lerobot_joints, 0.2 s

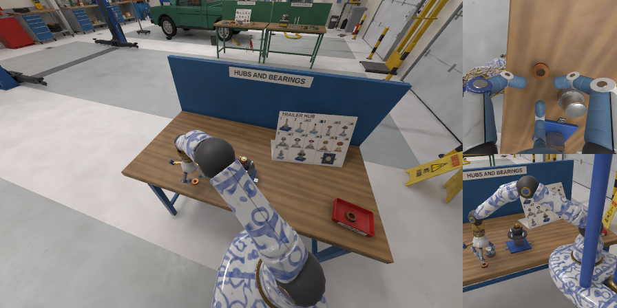R joints -49 51 -9 77 9 53 67, 467 383 60, -1 0 -100, 87 -49 0, 47, tips 0 -31 132, 27 16 133, -28 16 133. Torso joints 577. Base. Camera 19 156 760, 67 4 -75, 6 -100 0
{"j1.pos": -48.6, "j2.pos": 51.0, "j3.pos": -8.8, "j4.pos": 77.5, "j5.pos": 8.7, "j6.pos": 52.7, "j7.pos": 67.1, "grip.pos": 33, "thumb_x.pos": 0.0, "thumb_y.pos": -31.3, "thumb_z.pos": 132.5, "index_x.pos": 27.4, "index_y.pos": 15.9, "index_z.pos": 132.7, "middle_x.pos": -27.5, "middle_y.pos": 16.0, "middle_z.pos": 133.0, "t1.pos": 577.3, "forward.pos": 0.0, "left.pos": 0.0, "turn_left.pos": 0.0}

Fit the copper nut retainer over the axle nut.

{"j1.pos": -47.7, "j2.pos": 53.9, "j3.pos": -7.3, "j4.pos": 77.4, "j5.pos": 8.4, "j6.pos": 49.4, "j7.pos": 63.4, "grip.pos": 33, "thumb_x.pos": 0.0, "thumb_y.pos": -31.2, "thumb_z.pos": 132.5, "index_x.pos": 27.5, "index_y.pos": 15.9, "index_z.pos": 132.7, "middle_x.pos": -28.3, "middle_y.pos": 16.3, "middle_z.pos": 132.9, "t1.pos": 577.4, "forward.pos": 0.1, "left.pos": 0.2, "turn_left.pos": 0.0}
